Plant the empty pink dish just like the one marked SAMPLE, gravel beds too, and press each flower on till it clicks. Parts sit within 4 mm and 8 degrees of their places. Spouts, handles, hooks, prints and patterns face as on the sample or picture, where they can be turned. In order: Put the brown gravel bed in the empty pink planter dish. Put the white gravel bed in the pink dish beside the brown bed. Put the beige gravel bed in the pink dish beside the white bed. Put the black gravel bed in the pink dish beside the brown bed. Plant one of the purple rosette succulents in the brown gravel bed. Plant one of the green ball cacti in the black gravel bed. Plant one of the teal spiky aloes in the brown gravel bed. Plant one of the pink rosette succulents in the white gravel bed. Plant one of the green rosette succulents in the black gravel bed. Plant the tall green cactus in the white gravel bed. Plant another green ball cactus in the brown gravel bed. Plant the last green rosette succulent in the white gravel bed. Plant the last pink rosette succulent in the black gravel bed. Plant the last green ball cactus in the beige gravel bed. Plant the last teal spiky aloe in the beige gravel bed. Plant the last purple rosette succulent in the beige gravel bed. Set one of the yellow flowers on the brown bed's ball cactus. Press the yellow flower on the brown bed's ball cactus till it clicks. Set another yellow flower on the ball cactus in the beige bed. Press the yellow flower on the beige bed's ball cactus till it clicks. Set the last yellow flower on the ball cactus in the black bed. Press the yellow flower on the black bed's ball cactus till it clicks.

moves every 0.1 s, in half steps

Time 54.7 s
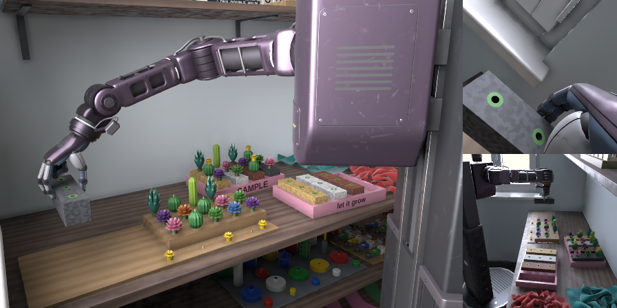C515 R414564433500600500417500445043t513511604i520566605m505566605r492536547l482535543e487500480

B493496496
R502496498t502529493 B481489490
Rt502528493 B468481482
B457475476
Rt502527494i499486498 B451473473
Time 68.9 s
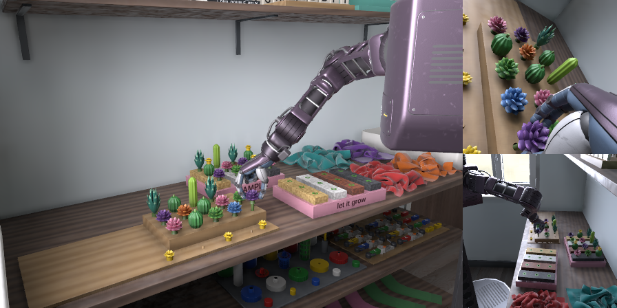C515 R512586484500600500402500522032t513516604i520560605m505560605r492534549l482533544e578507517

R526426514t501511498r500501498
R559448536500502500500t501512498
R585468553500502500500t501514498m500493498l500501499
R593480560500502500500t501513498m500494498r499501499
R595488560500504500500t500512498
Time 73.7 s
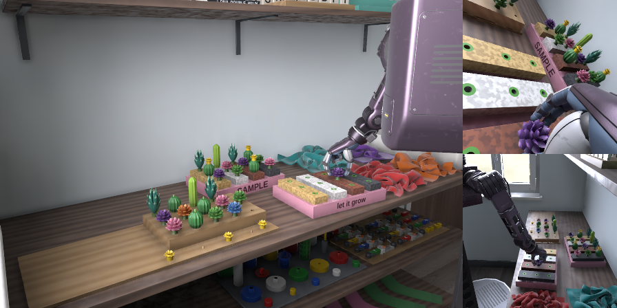C515 R582589531500600500405500531037t512514604i521563605m505564605r491536547l482535543e624485508

R495468495t500489500i499514500m500513500l500499503
R482456485t500492500i499510500m500509500r500498505
R466454474500498500500i499504500r500499503l501499504
R451466467l500500503
R443484462r500500502
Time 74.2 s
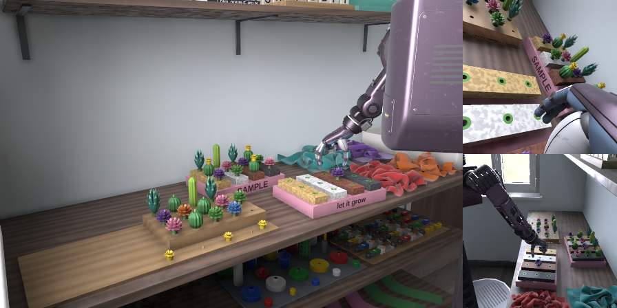C515 R575580527500600500405500530056t512505604i520574606m505574605r492535551l482534548e628480504

R440492458l500500501e555568475
R430494448498498500500l500500501e537578484
R413496439500498500500r500500502e510578502
R400498433500496500500
R397498434r500500502l501500501
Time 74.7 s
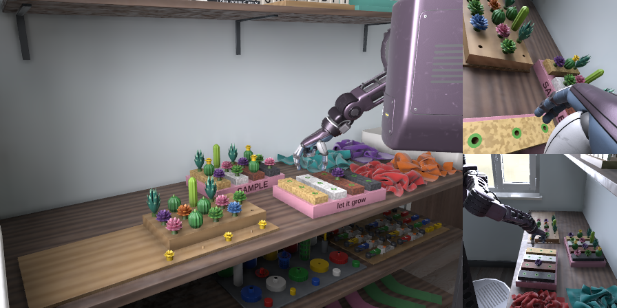C515 R554579512500600500404500529057t512505604i520574606m505574605r492534554l481534549e635499501

R399496435500498500500
R401496435500498500500e408512556
R401496435500496500500l500499500e380490561
R401498435e365484555
R400498433l500499501e360492539
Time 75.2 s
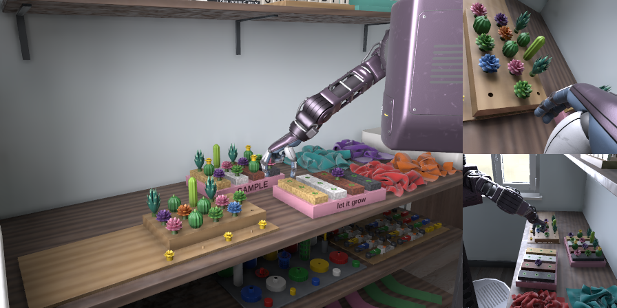C515 R529578496500600500404500527057t512505604i520574606m505574605r492534555l482533550e609502514

R400498431500498502500e364504524
R402498431
R404498431498496500500
R402496433
R402498433500498500500
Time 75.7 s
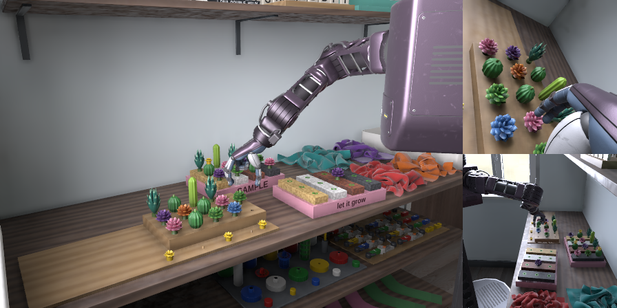C515 R504578479500600500403500524057t512505604i520574606m505574605r492534555l482533550e575504517

R404500433
R405502436500498502500
R409508438500496502500
R413516439e405512448
R431524452
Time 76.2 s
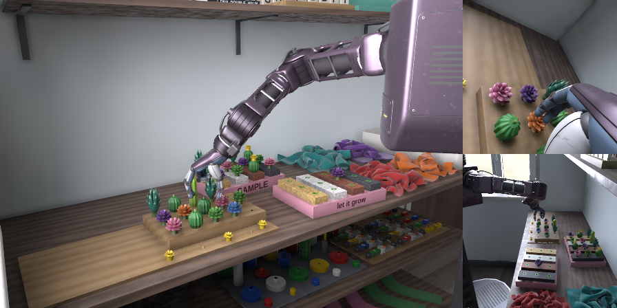C515 R481580463500600500403500523057t512505604i520574606m505574605r492534555l482533550e547507506

R455532468
R479526482
R495512493
hold
hold
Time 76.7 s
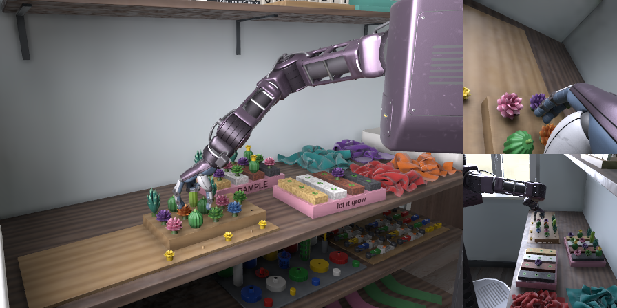C515 R476585460500600500403500523057t512505604i520574606m505574605r492534555l482533550e540511501

hold
R500522500t500509500i500493500m500492500
R498542500502498498500t500513500i500489500m500488500
R498546500t500512500i500489500m500488500
R500534498500500500500t500511500i500488500m500488500
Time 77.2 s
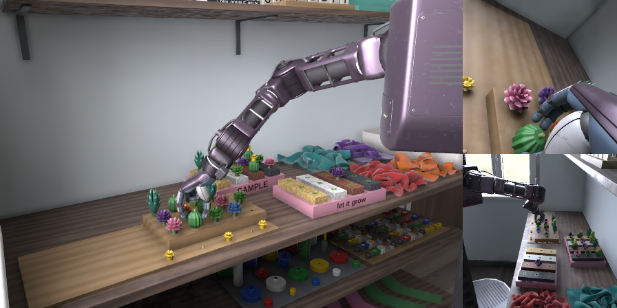C515 R476592461501600500402501522033t512517604i520562606m505561605r492534555l482533550e540514499

R503520496t500508500i500494500m500495500
Rt500498500i500496500m500499500
R502504498t501505499i500497499m500498499l500500499
Rt502511497i499495498m500494498r500500498l501500498
Rt502516496i499494498m500493498
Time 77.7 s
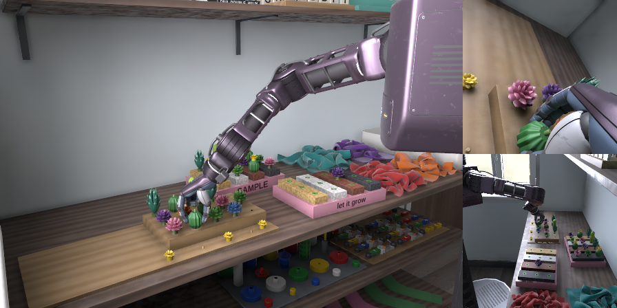C515 R476594460500600500402500522028t513518604i520558605m505559605r492534554l482533549e540516499

Rr500500498l501500498
Rt501515497i499492499m500492498r500500498l501500498
Rr500500498
Ri499492498r500500498l500500498
R500490498
R500472498r500500498l500500498
R500446498e500462510
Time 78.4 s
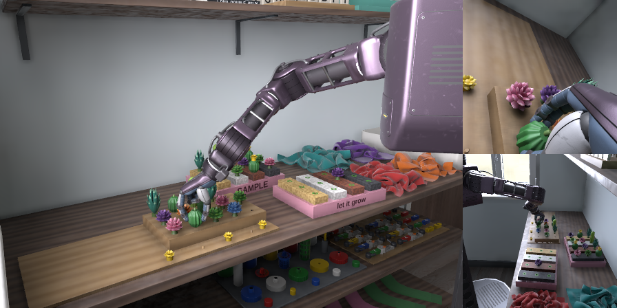C515 R476592460500600500402500522028t513518604i520558605m505558605r492534551l482533546e540515499

R500424498r500500498l500501498
R511414506
R531416521
R556434540500502500500r500501499l500501499
R576458557e587470551
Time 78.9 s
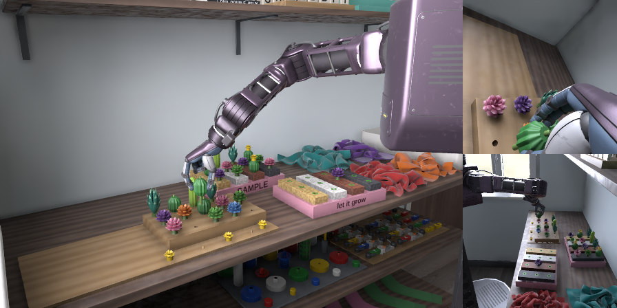C515 R481572465500600500403500523028t513518604i520558605m505558605r492534549l482534543e548503507

R586480565e601480549
R588492565500502500500r499501499l500501500e610490543
R588498565e616498534
R588502567500502498500e621496526
R588502567500502498500
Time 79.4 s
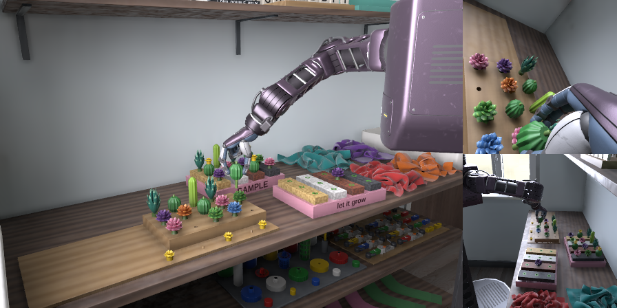C515 R504570483500600500403500524028t513518604i520558605m505558605r491536547l482535543e576501517

R588500567
R588500567500502500500
R586502567500502500500
R588502567
R588502567500504498500
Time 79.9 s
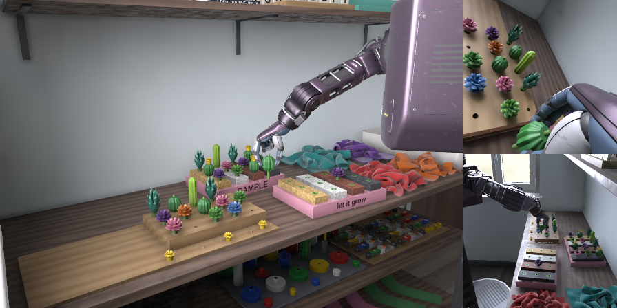C515 R526570501500600500403500525028t513518604i520558605m505558605r491536547l482535543e609501515

R588500569e609502457
R588502569502502500500e595496455
R588502569502502500500
R588502569
R584500567500502498500
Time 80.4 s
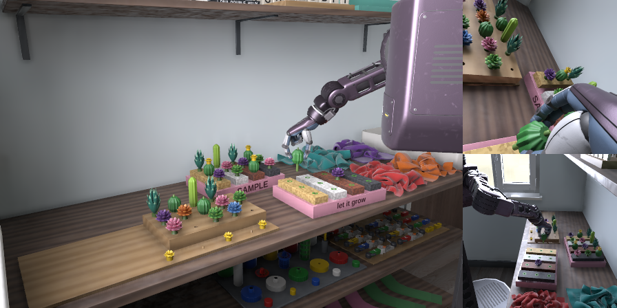C515 R549571519500600500404500528028t513518604i520558605m505558605r491536547l482535543e631497504

R584500569e535460473
R586500569500502500500e533476473
R587502571502502500500e533502471
R588504569
R584506567
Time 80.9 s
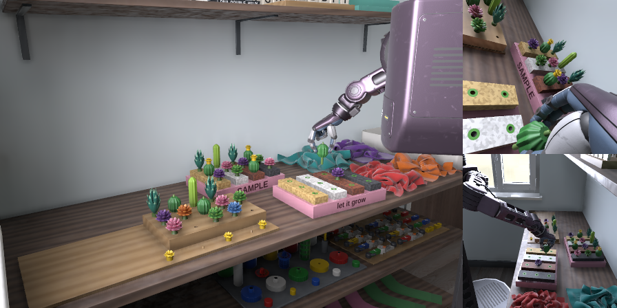C515 R572572538500600500405500530028t513518604i520558605m505558605r491536547l482535543e640494497

R581510562500500500500
R576520557500502500500
R561528547
R539534531
R519528517
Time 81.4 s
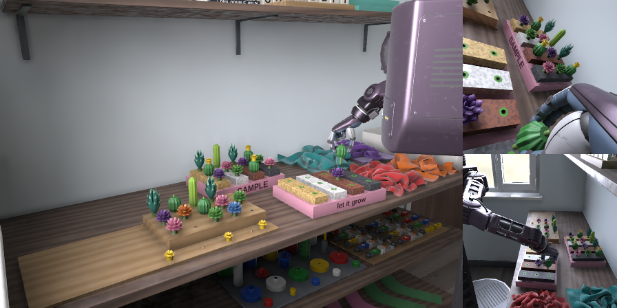C515 R590577551499600500405500531028t513518604i520558605m505558605r491536547l482535543e643506494

hold
R500502500
Ri500494498r500501499
hold
hold
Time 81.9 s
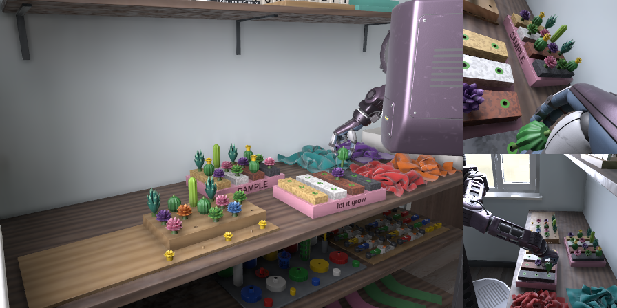C515 R591579552500600500405500531028t513518604i520558605m505558605r491536547l482535543e642508494

hold
R496500499
R494500499
hold
hold
R498498498
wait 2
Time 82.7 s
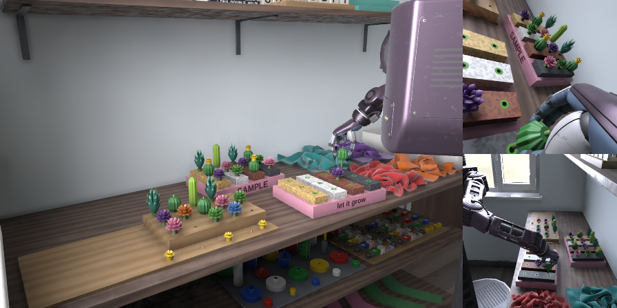C515 R590579552500600500405500531028t513518604i520558605m505558605r491536547l482535543e642508494

R498504500500500498500
R498508502
R498510502503500496500
R496510501
R496510501
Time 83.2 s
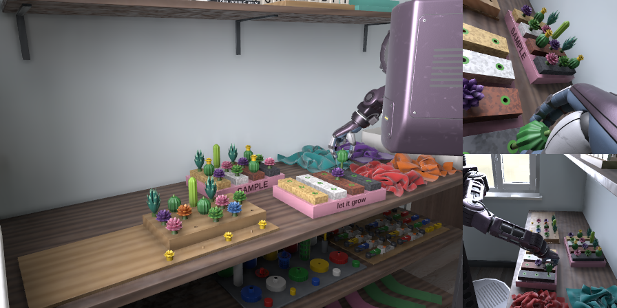C515 R590581553502600501405501531028t513518604i520558605m505558605r491536547l482535543e641508495

R495508503
R496510501
R496510499
R498510498
R499512496
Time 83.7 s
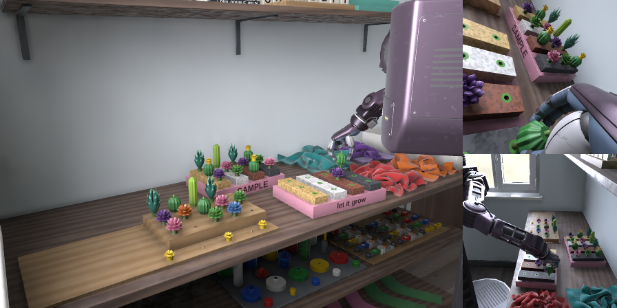C515 R590584554502600501405501531028t513518604i520558605m505558605r491536547l482535543e640510496

R498514498
R498514500
R498514498
R498514498
R498514498
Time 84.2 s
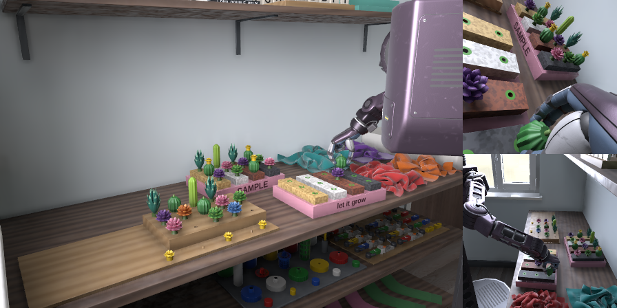C515 R590587553502600502405501531028t513518604i520558605m505558605r491536547l482535543e640512496

R498516498
R498516498
R498512498
R498508498
hold
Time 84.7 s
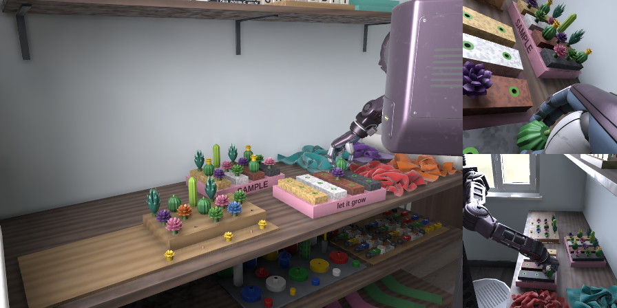C515 R590589553502600502405501531027t513518604i520558605m505558605r491536547l482535543e639514496

hold
Rt501510498i499496500m500495498
R498502500t500502500i500499500m500499500
R498500500t500498500i500501500m500501500
R498496498t500497500i500504500m500504500
R500486498t500494500i500507500m500508500r500500501l500500501
R496470497t500487500i500514500m500515500r500499503l500498502
R485456491t500490500m500511500l501497503
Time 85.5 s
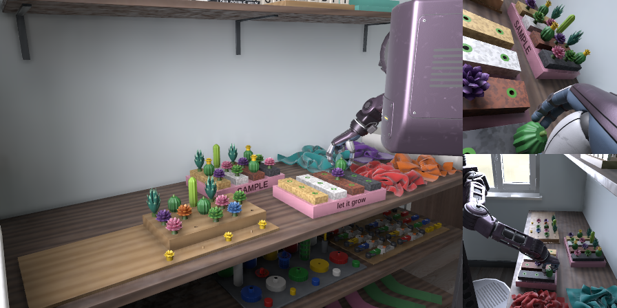C515 R590587554502600501405501531045t513510605i521567605m506568605r491536548l481535544e640512496

R466450482t500495500r500498505l500499503
R440458470500498500500r500500503l500500503
R415472460r500501503
R400482453i499500500r500500502
R397486450498498500500l501500501
